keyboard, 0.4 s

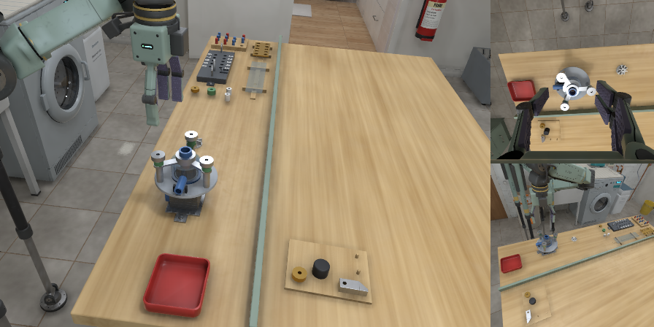R -124 345 612, 0 100 0, 17 0 99, 80. Camera 1413, 4 60 80, 100 -6 0

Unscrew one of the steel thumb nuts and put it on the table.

> a7 f42 s22 e36 x46
